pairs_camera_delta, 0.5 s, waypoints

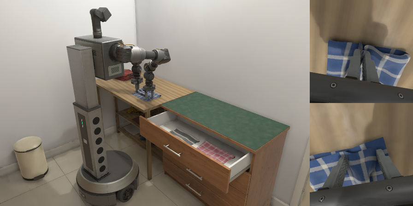R -49 -49 2222, 2 91 41, -76 28 -59, 57. L -170 -128 2369, 1 91 41, 76 -28 59, 6. Base. Camera 1670, -2 -91 -41

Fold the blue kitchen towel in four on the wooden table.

R: position x=+0 y=+0 z=+0 rotation rx=-0.1 ry=+0.0 rz=+0.1 grip=-1 | L: position x=+1 y=-23 z=-20 rotation rx=-4.5 ry=+0.2 rz=+5.6 grip=+1
